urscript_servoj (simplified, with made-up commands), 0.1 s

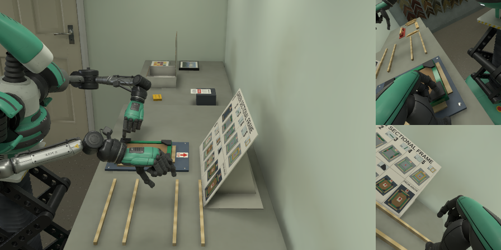R joints 90 86 -78 118 51 -39 46, 572 -333 164, 46 4 -89, 88 8 47, 36, tips 15 12 125, 15 81 125, 7 44 74, -10 40 66, -21 39 60. L joints 61 64 -51 109 114 -84 -44, 387 187 56, -26 -1 -97, -1 100 -1, 35, tips 15 -12 124, 15 -81 125, 6 -44 74, -10 -40 66, -21 -39 59. Torso joints 231. Base. Camera 638 -1286 760, 0 91 -41, 100 0 2
right: servoj([1.5630, 1.5076, -1.3589, 2.0641, 0.8817, -0.6785, 0.8052])
right: rq_move(160)
right: set_thumb([0.015, 0.012, 0.125])
right: set_index([0.015, 0.081, 0.125])
right: set_middle([0.007, 0.044, 0.074])
right: set_ring([-0.010, 0.040, 0.066])
right: set_little([-0.021, 0.039, 0.060])
left: servoj([1.0618, 1.1214, -0.8900, 1.9093, 1.9904, -1.4701, -0.7729])
left: rq_move(161)
left: set_thumb([0.015, -0.012, 0.124])
left: set_index([0.015, -0.081, 0.125])
left: set_middle([0.006, -0.044, 0.074])
left: set_ring([-0.010, -0.040, 0.066])
left: set_little([-0.021, -0.039, 0.059])
set_torso([0.231])
set_base([0.000, 0.000, 0.0000])

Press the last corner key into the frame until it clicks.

right: servoj([1.5632, 1.5057, -1.3587, 2.0630, 0.8815, -0.6796, 0.8051])
right: set_thumb([0.016, 0.012, 0.124])
left: servoj([1.0489, 1.1200, -0.8975, 1.9066, 1.9777, -1.4608, -0.7831])
left: set_thumb([0.015, -0.013, 0.124])
left: set_middle([0.007, -0.044, 0.074])
left: set_little([-0.021, -0.040, 0.059])
set_base([0.000, 0.000, 0.0001])
